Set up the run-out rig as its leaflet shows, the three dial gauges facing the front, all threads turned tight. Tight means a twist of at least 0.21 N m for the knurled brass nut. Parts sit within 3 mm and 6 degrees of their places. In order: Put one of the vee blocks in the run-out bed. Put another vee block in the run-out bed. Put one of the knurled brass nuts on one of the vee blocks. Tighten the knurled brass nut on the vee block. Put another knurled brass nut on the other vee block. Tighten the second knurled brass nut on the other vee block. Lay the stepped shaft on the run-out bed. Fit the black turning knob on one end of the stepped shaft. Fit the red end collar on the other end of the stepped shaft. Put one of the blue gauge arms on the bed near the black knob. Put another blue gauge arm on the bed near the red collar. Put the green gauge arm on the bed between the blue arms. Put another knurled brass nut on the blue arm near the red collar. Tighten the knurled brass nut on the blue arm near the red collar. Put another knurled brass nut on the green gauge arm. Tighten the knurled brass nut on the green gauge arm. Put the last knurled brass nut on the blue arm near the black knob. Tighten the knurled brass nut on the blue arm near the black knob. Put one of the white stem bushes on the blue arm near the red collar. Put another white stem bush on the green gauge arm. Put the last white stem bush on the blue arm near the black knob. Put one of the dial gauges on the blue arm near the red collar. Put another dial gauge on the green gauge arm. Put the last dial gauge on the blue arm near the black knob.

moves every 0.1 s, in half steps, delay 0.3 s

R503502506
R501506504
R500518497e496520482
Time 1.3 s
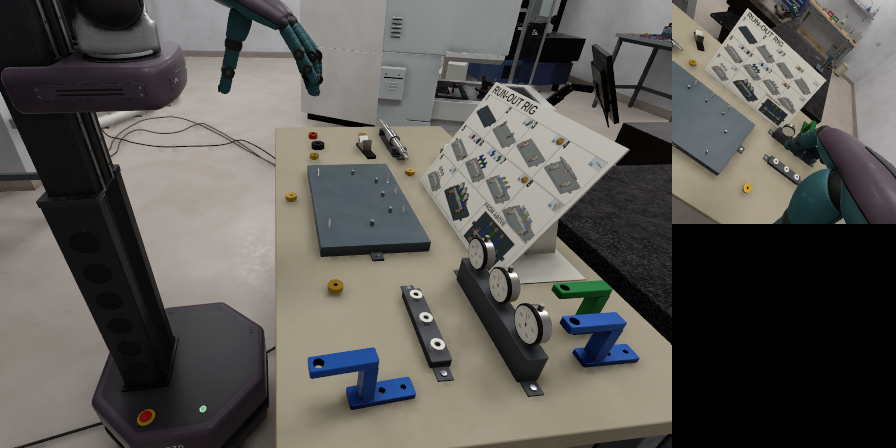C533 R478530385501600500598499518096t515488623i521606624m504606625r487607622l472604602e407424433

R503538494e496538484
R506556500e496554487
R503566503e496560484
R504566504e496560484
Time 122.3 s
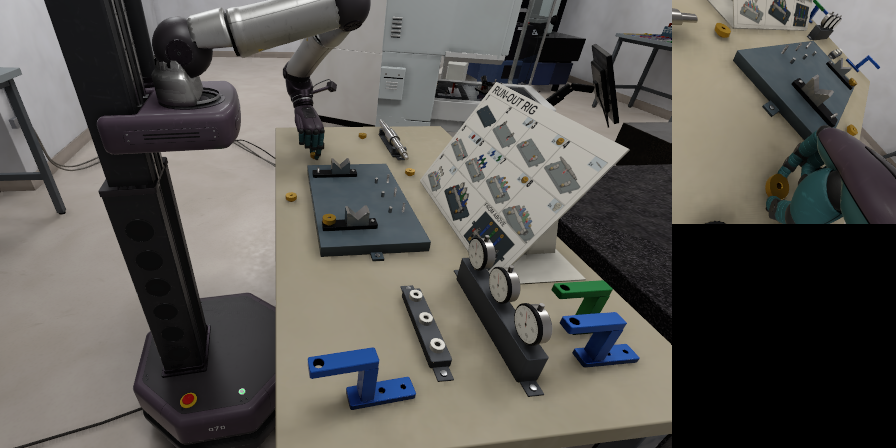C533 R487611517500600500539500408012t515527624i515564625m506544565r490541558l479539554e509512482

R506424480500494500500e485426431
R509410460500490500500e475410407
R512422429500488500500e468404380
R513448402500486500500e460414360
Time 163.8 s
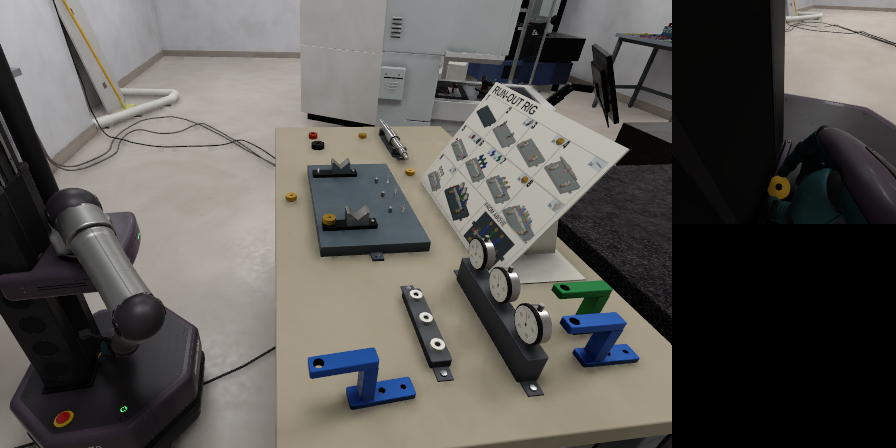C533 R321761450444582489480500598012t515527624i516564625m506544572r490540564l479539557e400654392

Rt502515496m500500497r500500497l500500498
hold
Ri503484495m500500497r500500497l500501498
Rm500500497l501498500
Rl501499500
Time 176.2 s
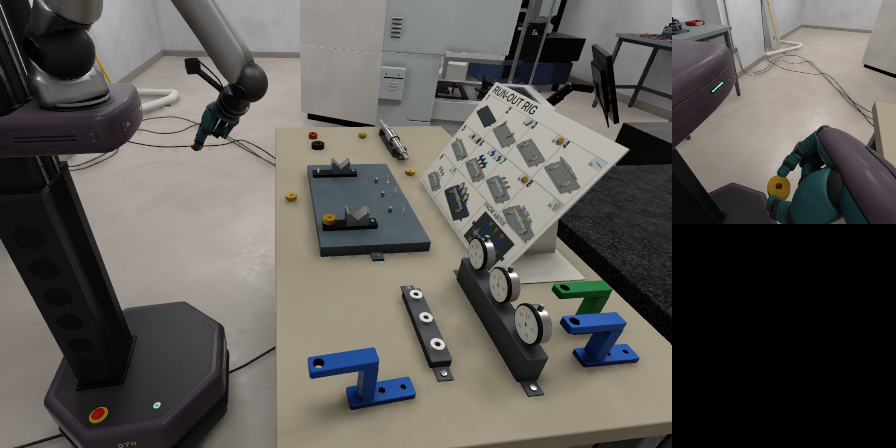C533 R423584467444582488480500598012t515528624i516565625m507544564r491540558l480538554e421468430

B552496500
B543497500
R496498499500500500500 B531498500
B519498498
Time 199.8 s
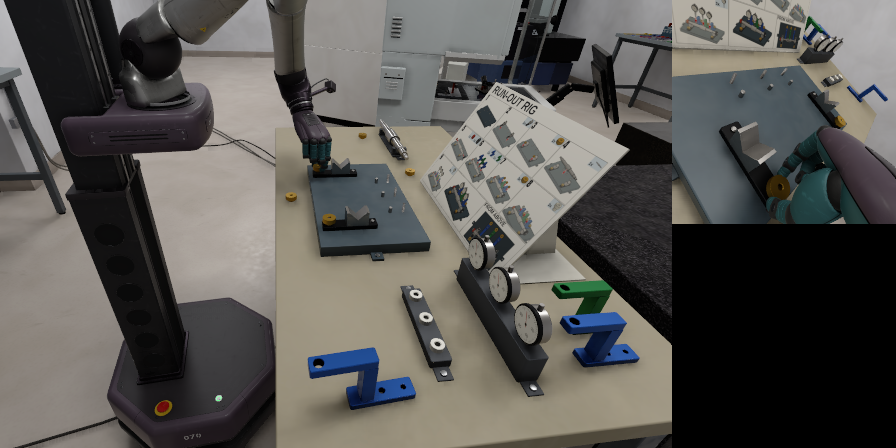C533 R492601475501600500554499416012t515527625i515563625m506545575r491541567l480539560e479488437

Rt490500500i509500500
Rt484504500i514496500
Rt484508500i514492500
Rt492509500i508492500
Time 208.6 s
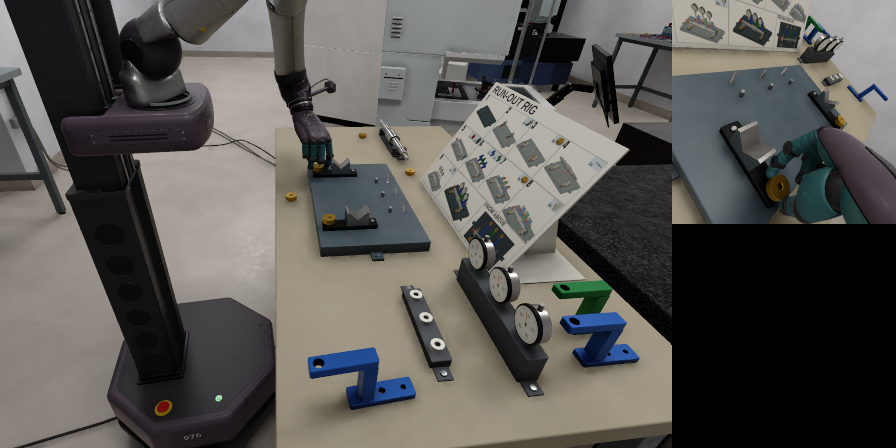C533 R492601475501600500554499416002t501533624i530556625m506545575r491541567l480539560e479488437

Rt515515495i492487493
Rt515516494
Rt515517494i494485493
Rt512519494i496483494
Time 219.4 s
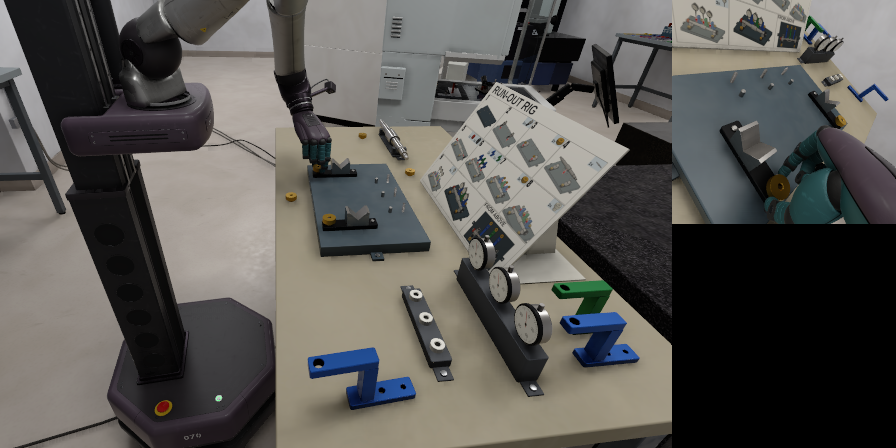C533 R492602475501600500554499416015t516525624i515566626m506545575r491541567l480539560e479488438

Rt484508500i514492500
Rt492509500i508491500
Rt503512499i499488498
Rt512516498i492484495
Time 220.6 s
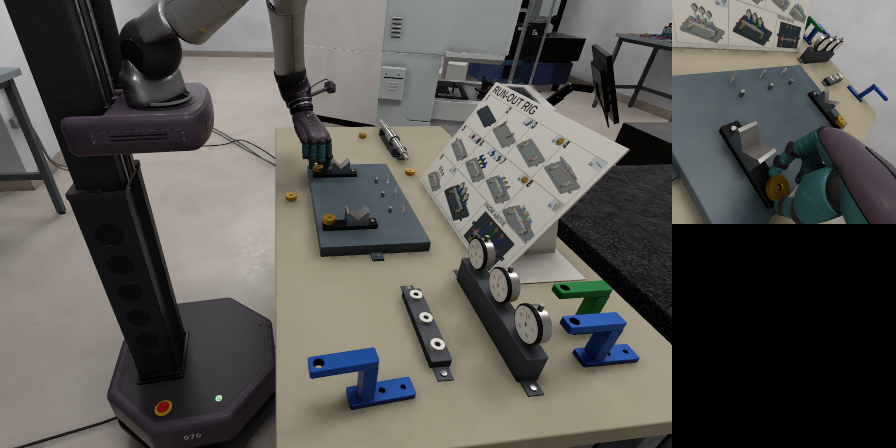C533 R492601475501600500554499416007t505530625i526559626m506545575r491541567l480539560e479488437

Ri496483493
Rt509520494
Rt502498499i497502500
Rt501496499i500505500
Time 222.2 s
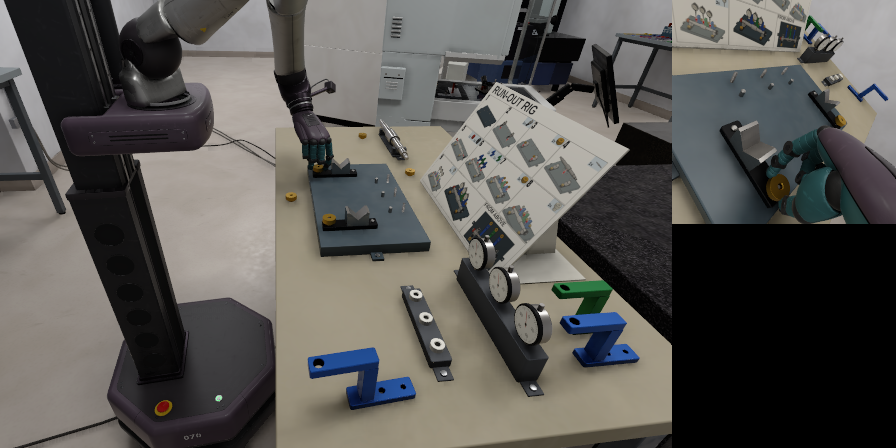C533 R492602475501600500554499416002t501534624i530556625m506545575r491541567l480539560e479488437

Rt515514495i492486493
Rt515516495
Rt514518494i495484493
Ri496483493
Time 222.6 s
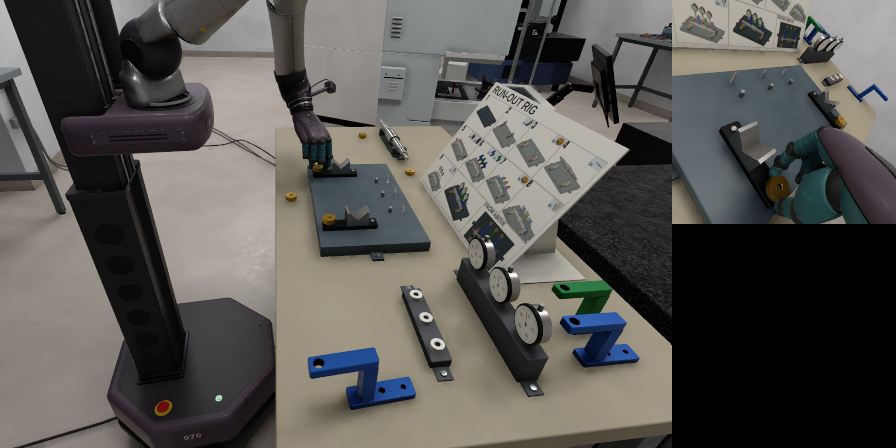C533 R492601475501600500554499416008t505529625i525560626m506545575r491541567l480539560e479488437

Rt511520493
Rt504499499i496501499
Rt502497499i498504500
Rt500496500i499505500
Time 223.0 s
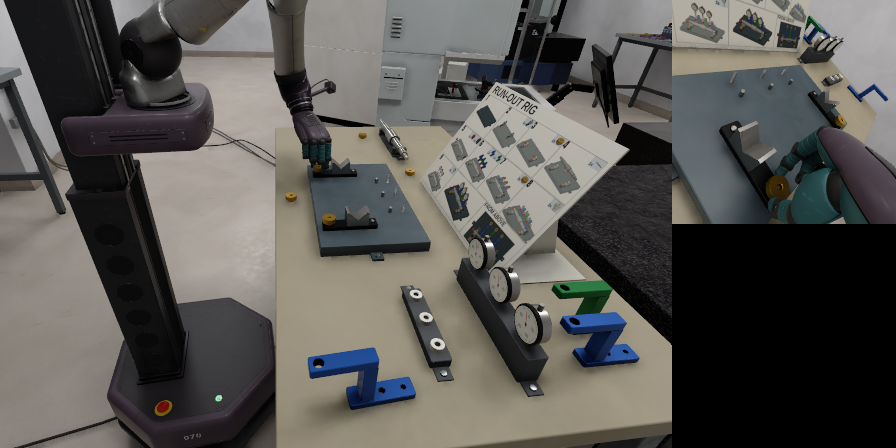C533 R492602475501600500554499416012t513527625i518563626m506545575r491541567l480539560e479488437

Rt496497500i504503500
Rt489500500i511499500
Rt484505500i515495500
Rt485509500i513492500
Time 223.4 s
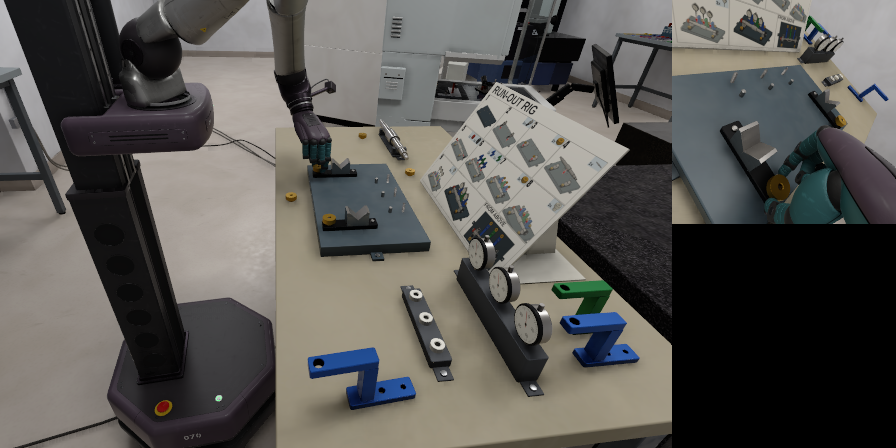C533 R492602475501600500554499416017t516524624i515567626m506545575r491541567l480539560e479488438

Rt494510500i506491499
Rt505513499i497487497
Rt513516498i491484495
Rt516511499
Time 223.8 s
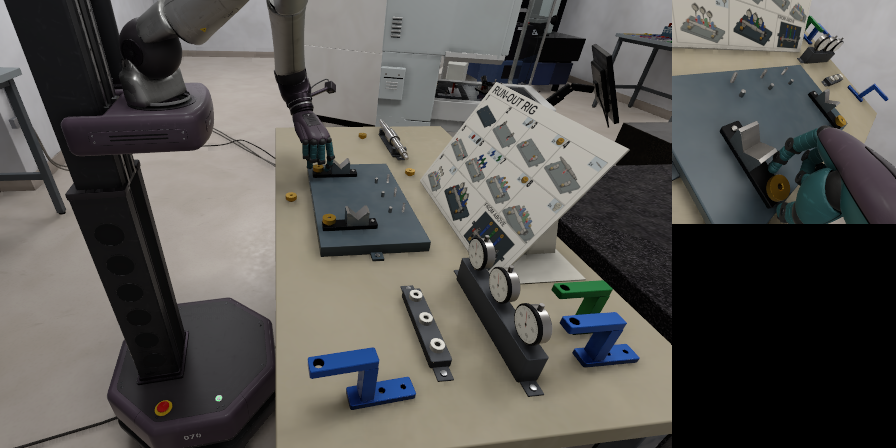C533 R492602475501600500554499416007t498530625i532560625m506545575r491541567l480539560e479488437

hold
Rt516511498i493487495
Rt515513497i493487494
Rt515514495i492486493
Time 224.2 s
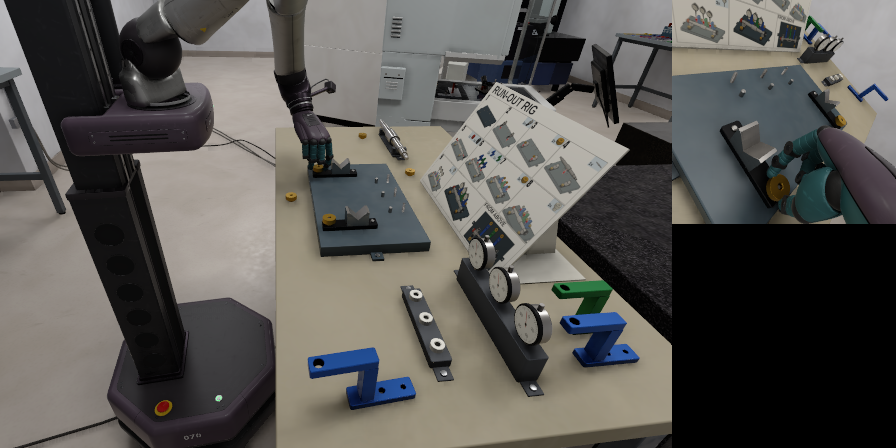C533 R492601475501600500554499416004t503532625i529557626m506545575r491541567l480539560e479488437

Rt515515495
Rt514517494i493485493
Rt513519494
Ri496483494
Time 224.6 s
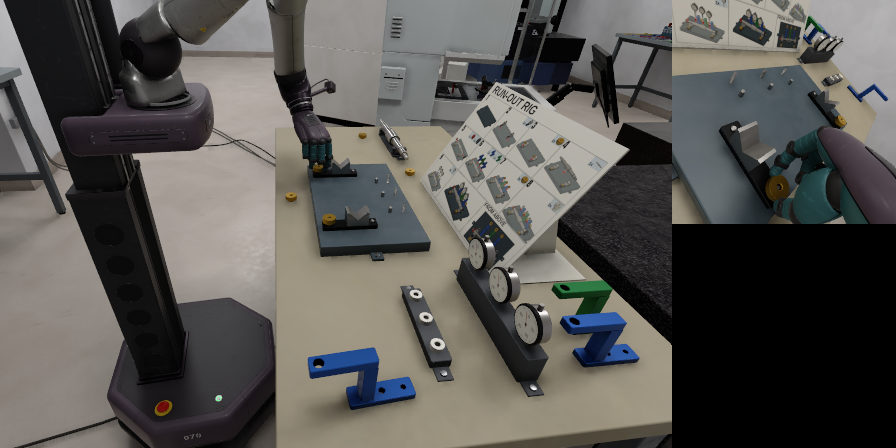C533 R492601475501600500554499416009t507529625i525560626m506545575r491541567l480539560e479488437

Rt505500500i496501500
Rt503498499i498503500
Rt501496499i499504499
Rt499497499i502503499
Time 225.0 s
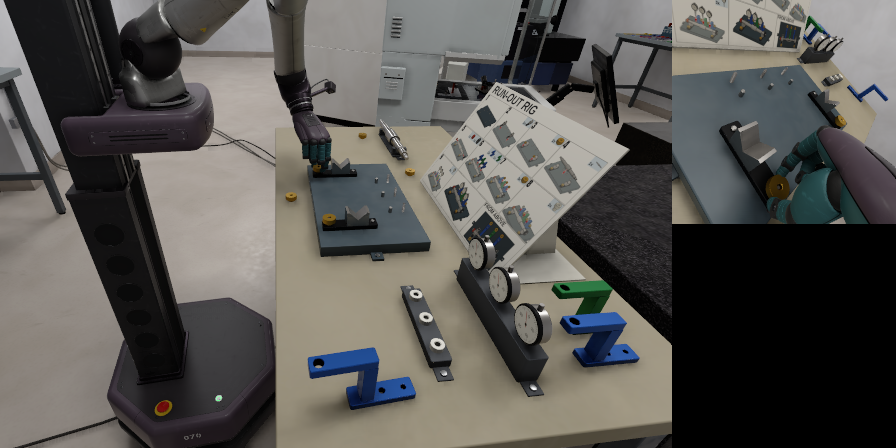C533 R492602475501600500554499416012t515527625i516563626m506545575r491541567l480539560e479488437

Rt492499500i508501500
Rt485503500i513497500
Rt484508500i515493500
Rt490509500i509492500
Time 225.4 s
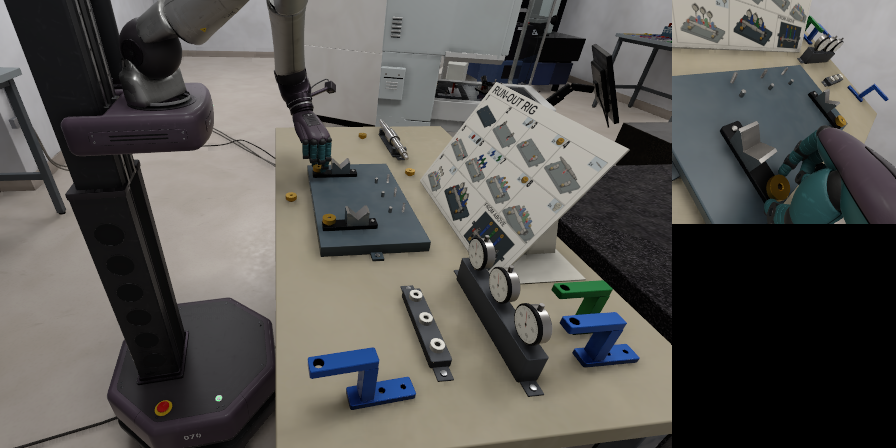C533 R492602475501600500554499416018t514523624i518568625m506545575r491541567l480539560e479488438

Rt501512500i501489499
Rt510515499i493485496
Rt513516497i490483494
Rt515510499i492487495
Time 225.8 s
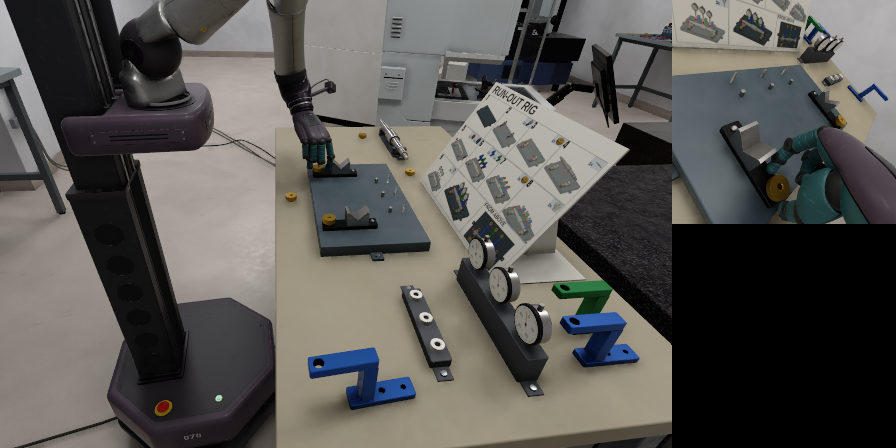C533 R492602475501600500554499416007t499530624i532560625m506545575r491541567l480539560e479488437

Rt516510499
Rt516511498i493487494
Rt515513496i492487493
Rt515515495i492486493
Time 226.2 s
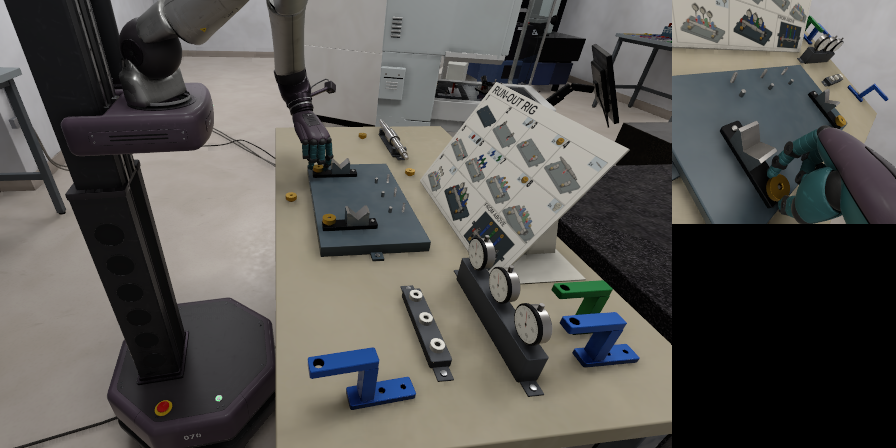C533 R492602475501600500554499416004t502532625i529557625m506545575r491541567l480539560e479488438

Rt515516494i493485493
Rt514518494i494484493
hold
Rt510520494i498482494
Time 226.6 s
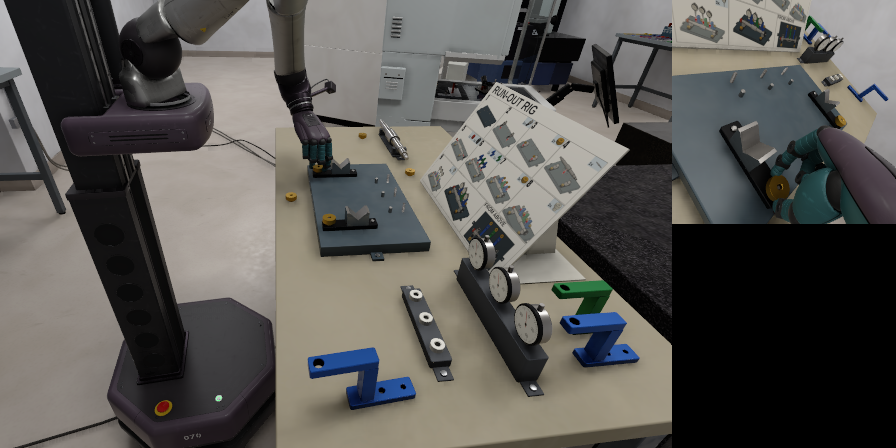C533 R492602475501600500554499416009t508528625i524561626m506545575r491541567l480539560e479488437

Rt503499499i498502500
Rt501496499i499505500
Rt499496500
Rt494498500i505502500
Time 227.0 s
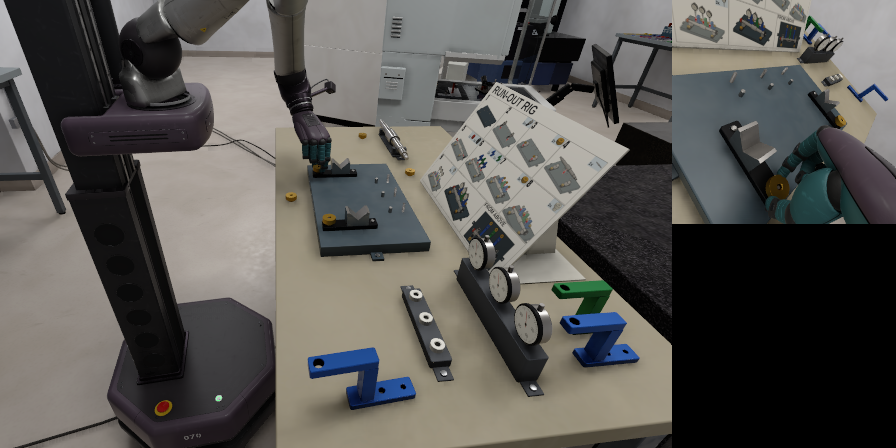C533 R492602475501600500554499416013t517527625i515564626m506545575r491541567l480539560e479488437

Rt488501500i512498500
Rt484506500i516494500
Rt486508500i512493500
Rt496510500i504491499
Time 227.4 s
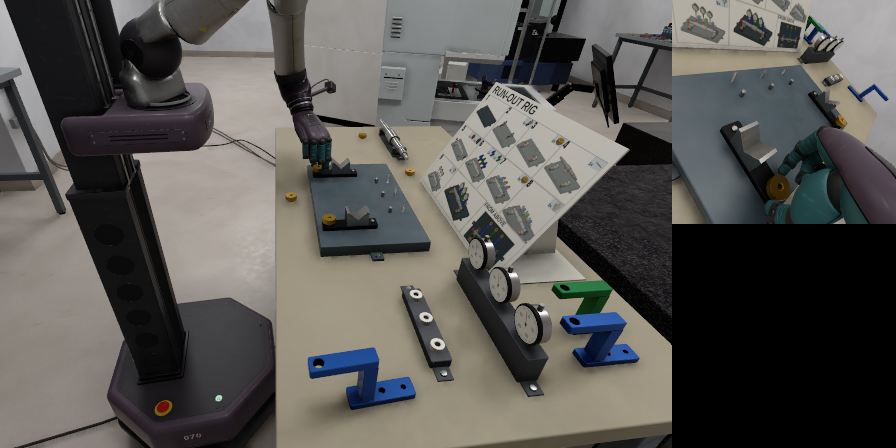C533 R492602475501600500554499416018t513523624i518568626m506545575r491541567l480539560e479488438

Rt507514499i495486497
Rt514517498i491483495
Rt516511499i492487495
hold
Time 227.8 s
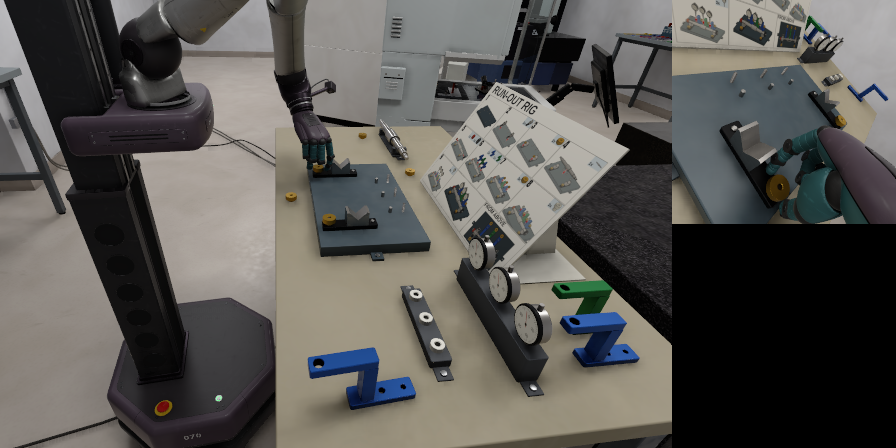C533 R492602475501600500554499416005t499532625i531558625m506545575r491541567l480539560e479488437

Rt515511498i492487494
R503504503t515513497
Rt515514495i492486493
Rt515516495
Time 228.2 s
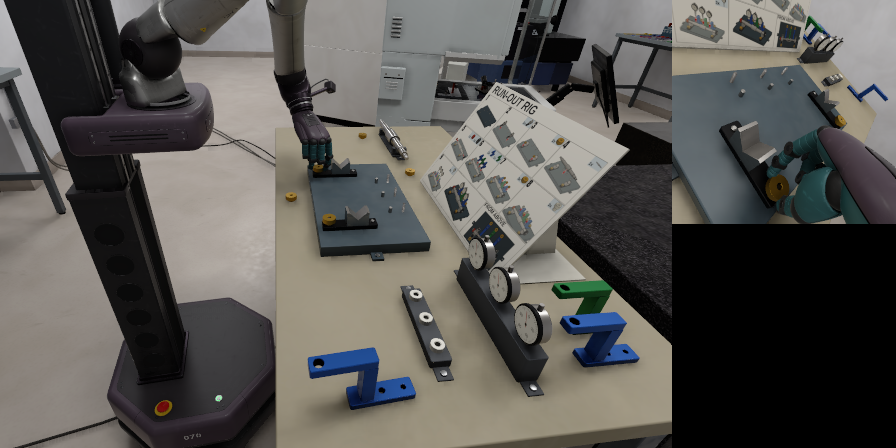C533 R492601475501600500554499416005t503531625i529557626m506545575r491541567l480539560e479488437

Rt515517494i493485493
Ri495484493
Rt512520493
Rt504500500i496501500
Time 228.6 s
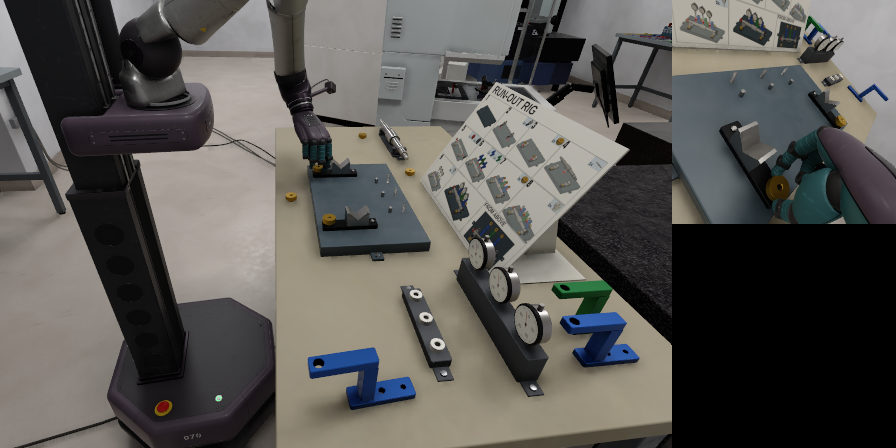C533 R492602475501600500554499416010t508528625i523561626m506545575r491541567l480539560e479488437

Rt502497500i497504500
Rt501496500i498505500
Rt498497499i503503499
Rt491500500i509500500
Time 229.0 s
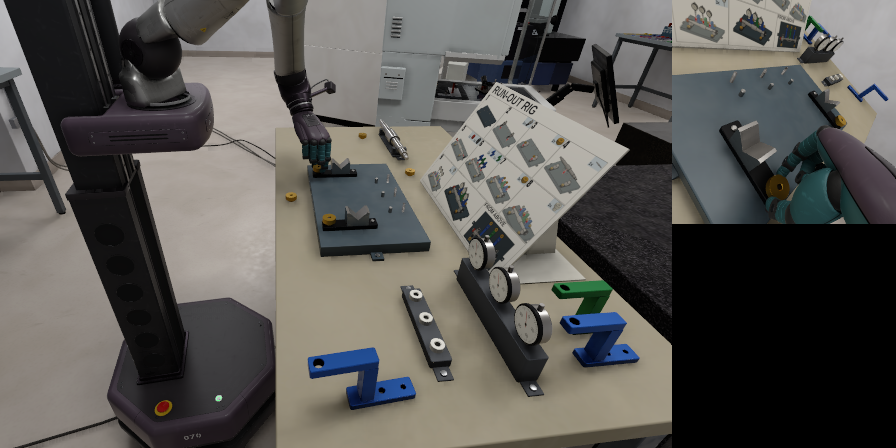C533 R492602475501600500554499416014t515526625i516564626m506545575r491541567l480539560e479488437

Rt485505500i515496500
Rt484508500i514492500
Rt492509499i508491499
Rt503512499i499488498
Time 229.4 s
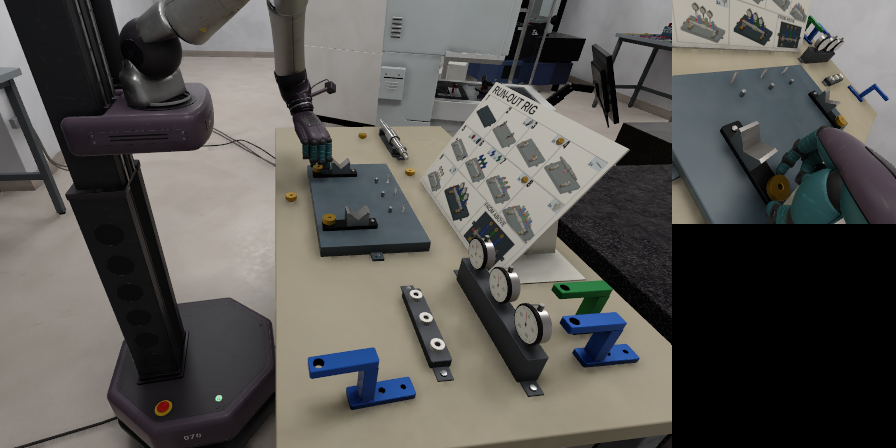C533 R492602475501600500554499416017t507524625i524567626m506545575r491541567l480539560e479488438

Rt512516498i492485495
Rt514516498i490484495
Rt516511499i492488495
hold
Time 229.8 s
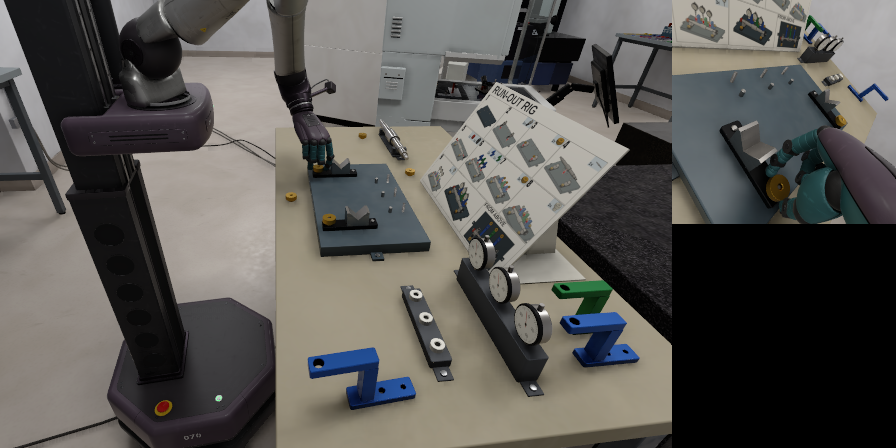C533 R492602475501600500554499416003t500533624i531556625m506545575r491541567l480539560e479488437

Rt516512497i493487494
Rt515514496i492487494
Rt515515495i492486493
Rt515517494i493485493
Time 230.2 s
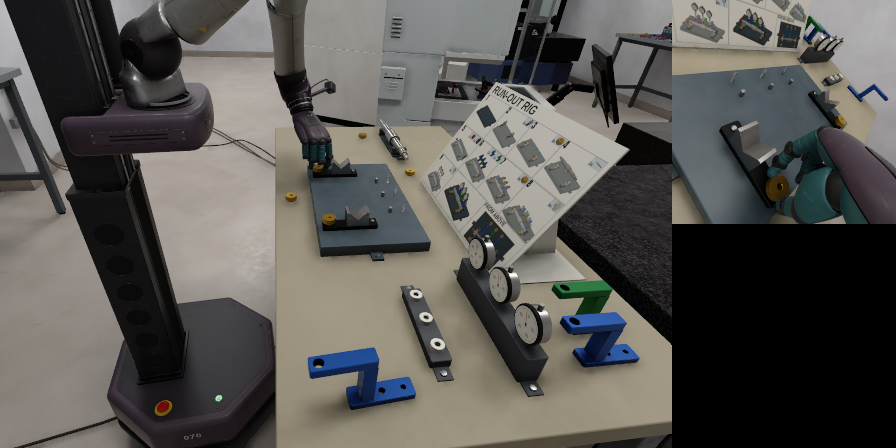C533 R492602475501600500554499416006t504531625i528558625m506545575r491541567l480539560e479488437

Ri495484493
Rt512520493
Ri499482494
Rt502499500i498502500
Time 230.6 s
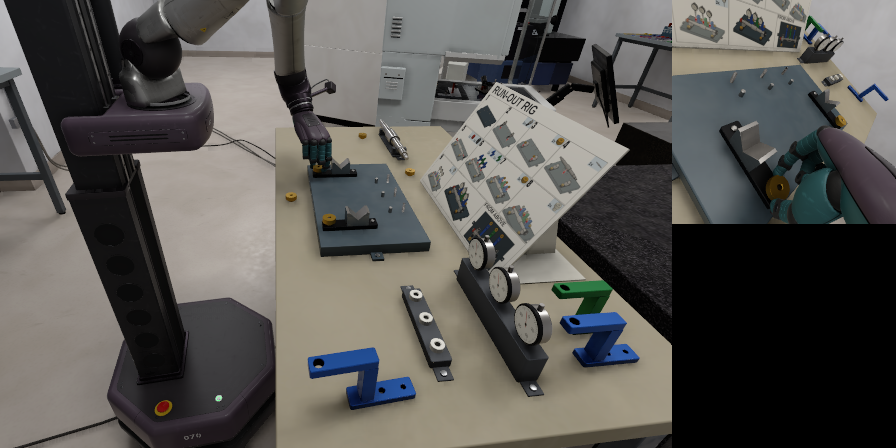C533 R492602475501600500554499416011t511527625i520562626m506545575r491541567l480539560e479488437

Rt500496500i499505500
Rt498496500i501505500
Rt493498500i507502500
Rt486502500i512498500
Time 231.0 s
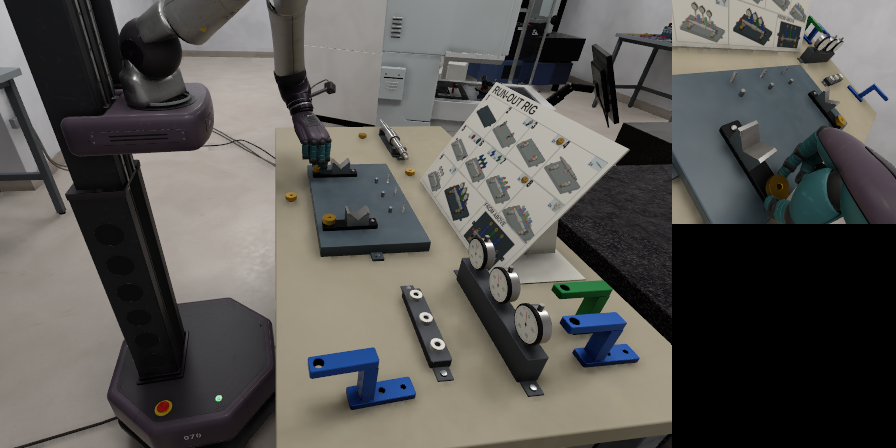C533 R492602475501600500554499416015t517525625i515565626m506545575r491541567l480539560e479488438

Rt483507500i515493500
Rt488509499i510492499
Rt499511499i503490498
Rt509514498i494486496
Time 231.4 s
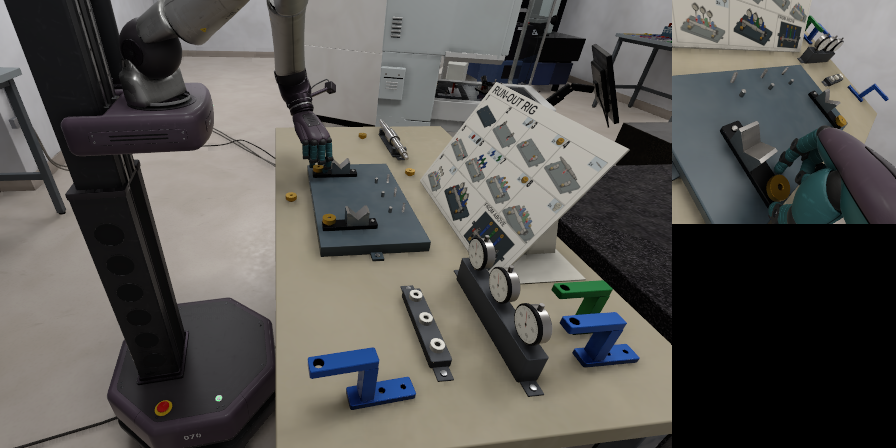C533 R492602475501600500554499416017t507524625i524566626m506545575r491541567l480539560e479488438

Rt514516498i491483495
Rt515511499i492487496
Rt515510499
Rt516511498i493488494
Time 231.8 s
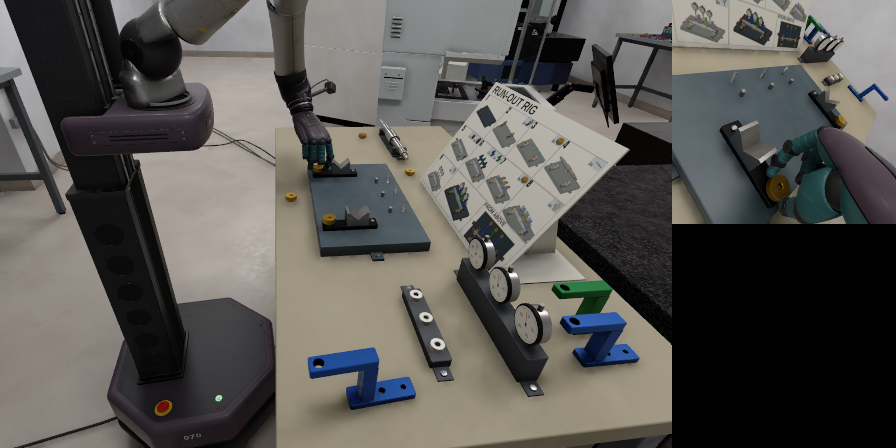C533 R492602475501600500554499416002t501534624i530556625m506545575r491541567l480539560e479488438

Rt515513496i492487493
Rt515515495
Rt515516494i493486493
Rt514518494i495484493
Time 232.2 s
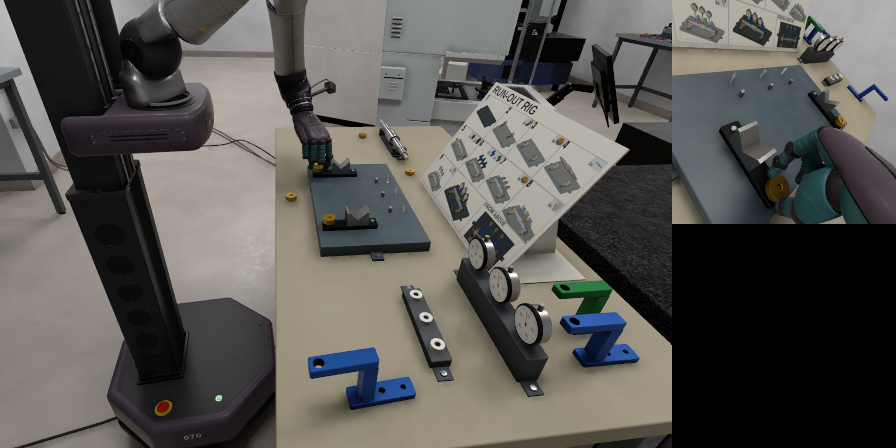C533 R492602475501600500554499416007t505530625i527559625m506545575r491541567l480539560e479488437

Ri496483494
Rt511520494
Rt504500500i497501500
Rt502497500i498504500
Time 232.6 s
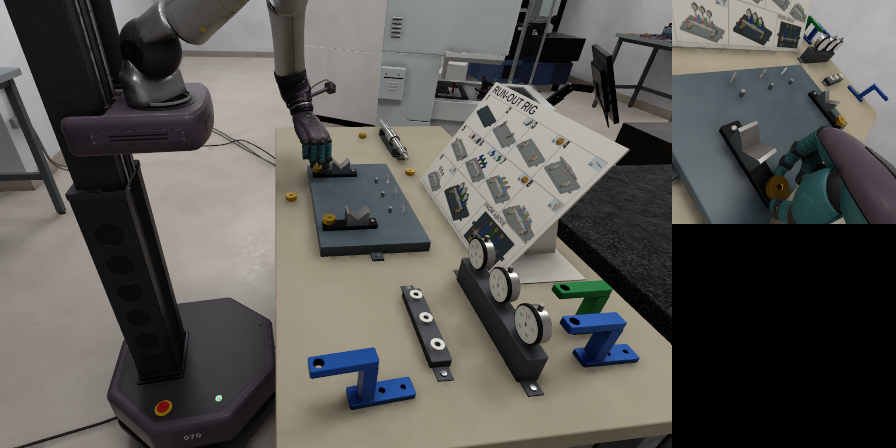C533 R492602475501600500554499416012t512527625i519562625m506545575r491541567l480539560e479488437

Rt501496499i499505499
Rt496497499i503503499
Rt489500500i510500500
Rt484505500i515495500
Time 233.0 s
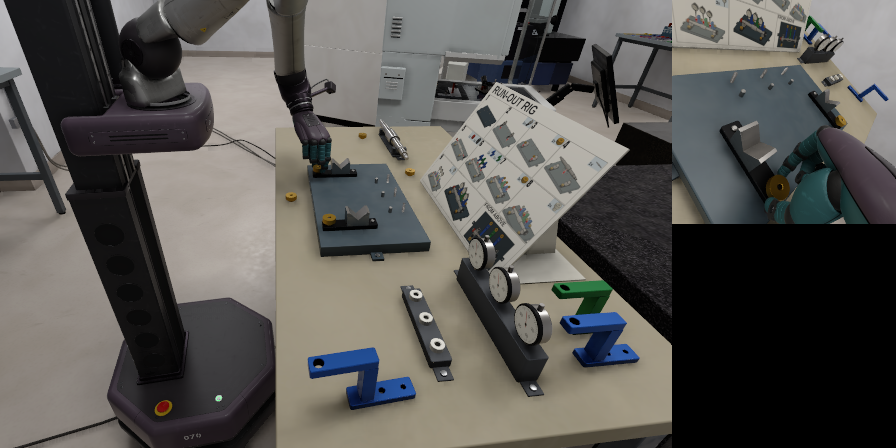C533 R492602475501600500554499416016t516524625i515566625m506545575r491541567l480539560e479488438

Rt485509500i514492500
Rt493510500i506491500
Rt505513499i497487498
Rt513516498i491483495
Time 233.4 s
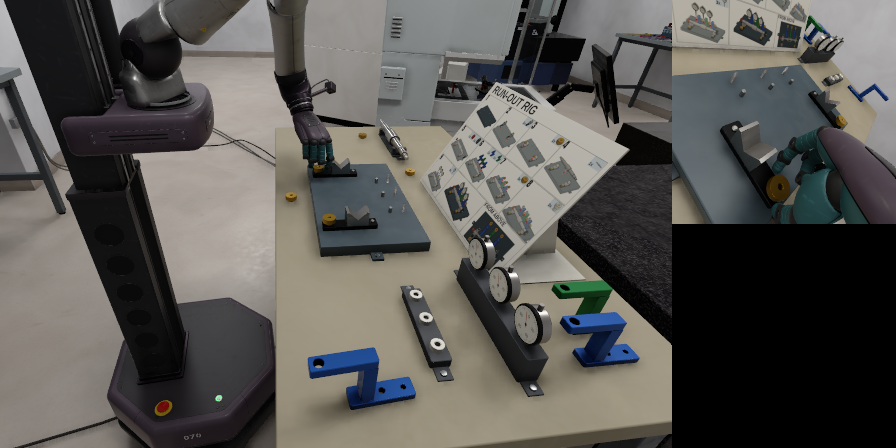C533 R492602475501600500554499416015t503525624i528565625m506545575r491541567l480539560e479488438

Rt517511499
Ri492488495
Rt516511498
Ri492487494
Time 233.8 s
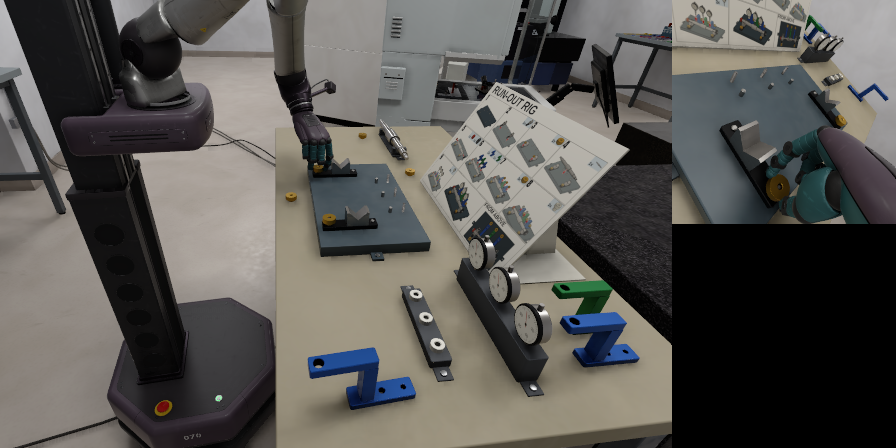C533 R492602475501600500554499416002t501534624i530556625m506545575r491541567l480539560e479488437

Rt515514495i493486493
Rt515515495i493486493
Rt515517494i493485493
Ri494484493
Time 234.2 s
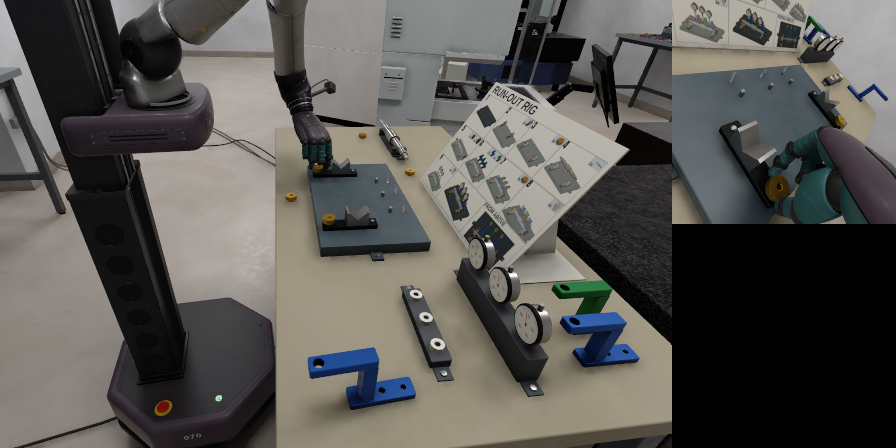C533 R492602475501600500554499416007t505530625i527559626m506545575r491541567l480539560e479488437

Rt512519494
Rt505500500i496501500
Rt503498499i497503500
Rt502496499i498505500
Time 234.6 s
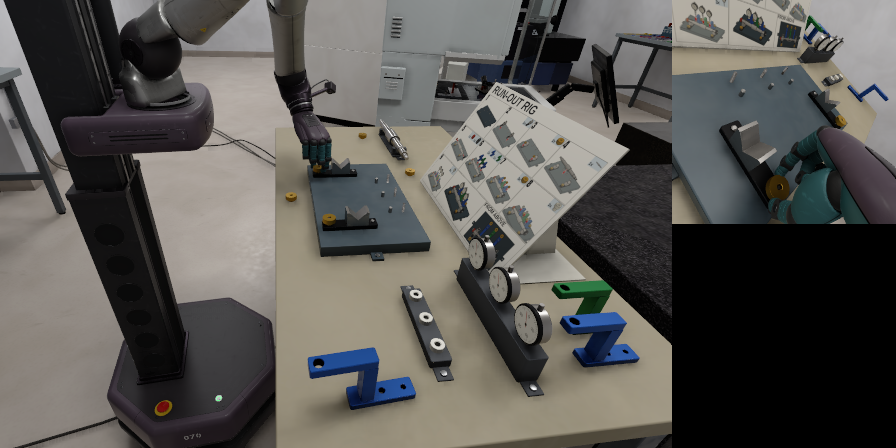C533 R492602475501600500554499416012t514527625i518563626m506545575r491541567l480539560e479488437

Rt499497499i502503499
Rt492499500i508501500
Rt485504500i513497500
Rt484508500i515493500
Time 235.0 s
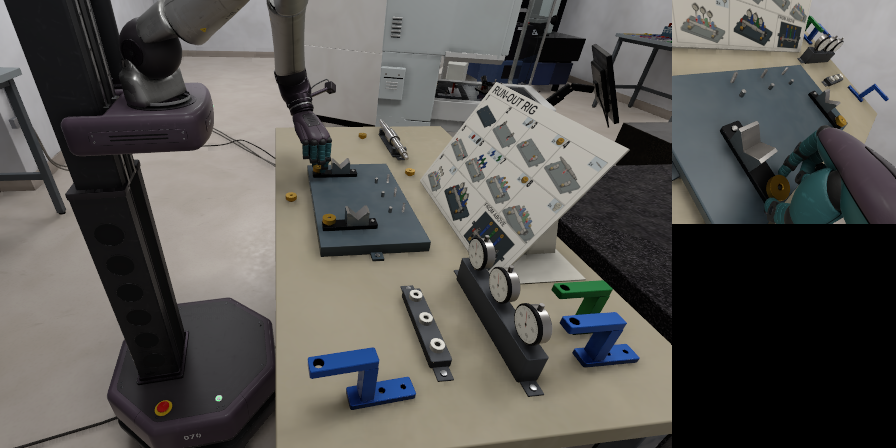C533 R492602475501600500554499416017t516524624i515567626m506545575r491541567l480539560e479488438

Rt489509500i509492500
Rt501511500i501489499
Rt510515499i493485496
Rt514517498i490483494
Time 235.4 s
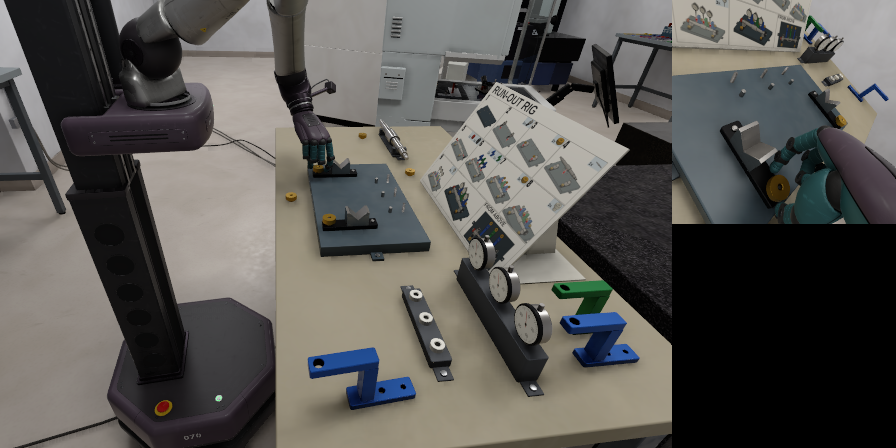C533 R492602475501600500554499416009t499529624i532561626m506545575r491541567l480539560e479488438

Rt516511499i492488495
hold
Rt516511497i493487494
Rt515513496
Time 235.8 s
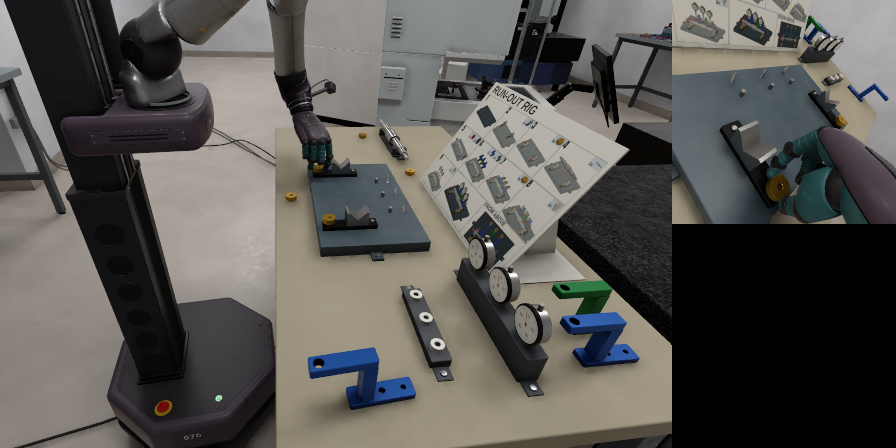C533 R492602475501600500554499416003t501533625i528557626m506545575r491541567l480539560e479488438

Rt515515495i493486493
Rt514517494i493485493
Rt514518494
Ri495483493
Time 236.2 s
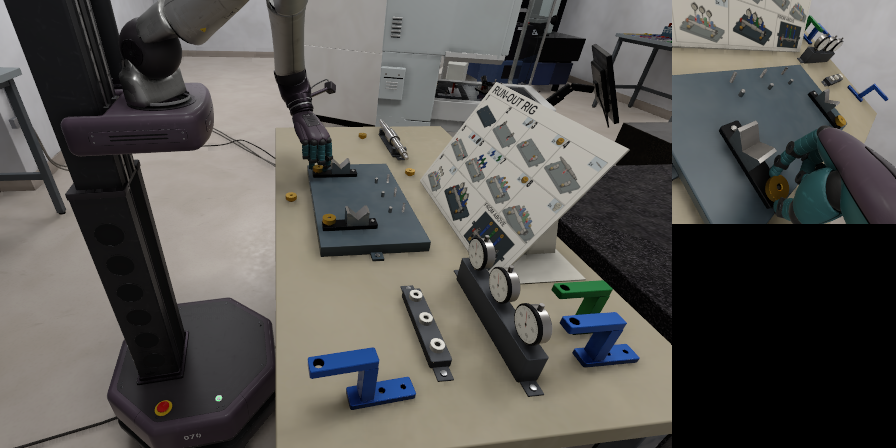C533 R492602475501600500554499416008t506529625i526559626m506545575r491541567l480539560e479488437

Rt510520494
Rt503499500i497502500
Rt501496499i500505500
Rt499496499
